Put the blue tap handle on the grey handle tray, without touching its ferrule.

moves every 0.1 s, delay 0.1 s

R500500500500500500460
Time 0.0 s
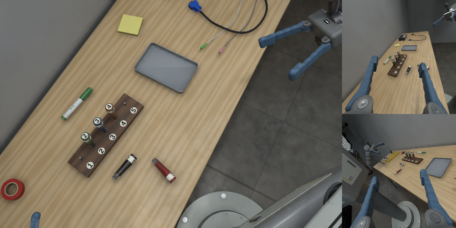C567 R562678360413526458466531589124e642720334 L442674263515525596591534477124e479722174

R492501500501499500460
R479502499502497499460
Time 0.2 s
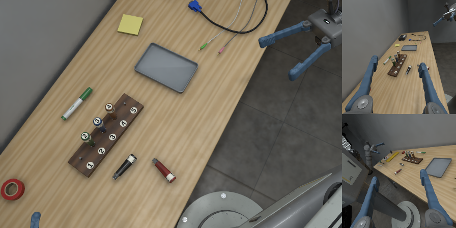C567 R562678360413526458466531589124e642720334 L442674263515525596591534477124e479722174

R464503498504495498500
R452504498506493497460e472492525
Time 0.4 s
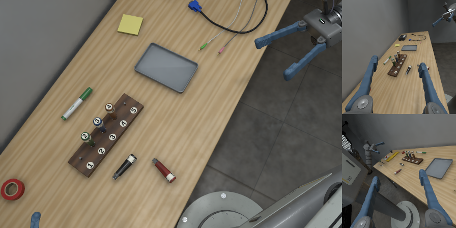C567 R558678360414528456465530589108e641720335 L442674263515525596591534477124e479722174

R445505497508492496463e465490529
R439506497508491496500e460488530
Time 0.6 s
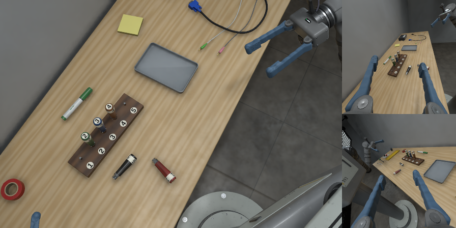C567 R550679360417531454461527588084e637718339 L442674263515525596591534477124e479722174

R437507497508491497500e457486529
R435507497508490497500e454485528
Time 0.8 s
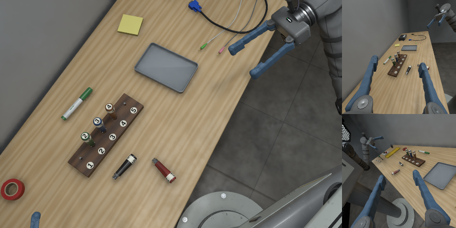C567 R539680359421535450457524587081e631716345 L442674264515525596591534477124e479722174

R435507496509490497500e452483525
R435508496509491497500e451481523
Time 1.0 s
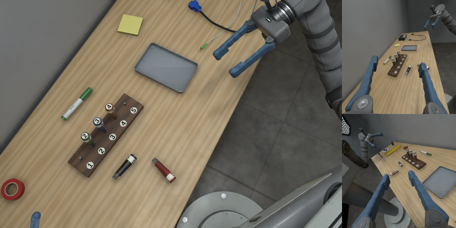C567 R528681359425539447451522585058e623714350 L442674264515525596591534477124e479722174

R435509495509491498500e450480519
R435510495509491498500e449479517
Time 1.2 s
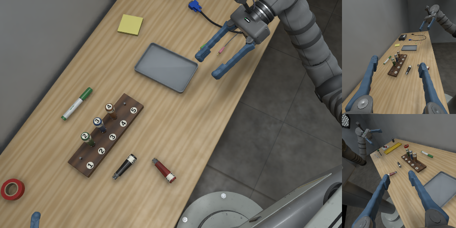C567 R517682358429543445447518583058e614710354 L442674264515525596591534477124e479722174

R436510495509491498500e448477514
R436511495509491498500e447475511
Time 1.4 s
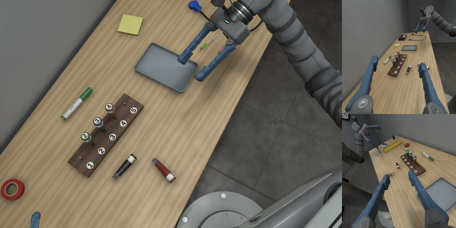C567 R506684357433547443442515580058e606707358 L442674264515525596591534477124e479722174

R436513494509491498500e447474508
R436514493508490498500e446473504
